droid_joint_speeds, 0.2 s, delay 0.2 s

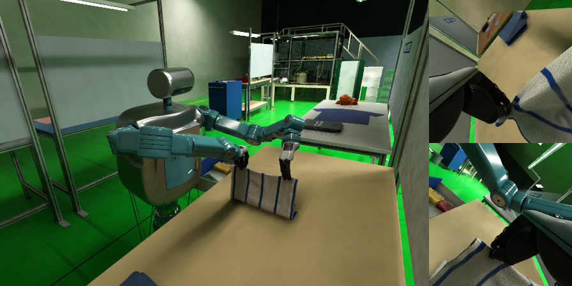R joints 116 18 -112 107 -52 12 150, 409 121 987, 0 38 -92, 0 92 38, 0, tips 16 34 125, 21 50 126, 5 48 125. L joints 76 24 -40 74 80 -85 -48, 609 122 986, 14 -6 -99, -15 99 -8, 0, tips 12 -36 124, 21 -49 125, 3 -48 126. Torso joints 251. Base. Camera 876 -701 1435, -57 75 -34, 80 59 -3

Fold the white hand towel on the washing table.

[-0.35, 0.37, 0.05, 0.16, 0.01, -0.02, -0.44, 1.00, 0.000, 0.000, 0.000, 0.000, 0.000, 0.000, 0.000, 0.000, 0.000, -0.02, -0.15, -0.26, -0.04, -0.16, 0.20, 0.13, 1.00, 0.000, 0.000, 0.000, 0.000, 0.000, 0.000, 0.000, 0.000, 0.000, 0.001, 0.000, 0.000, 0.00]
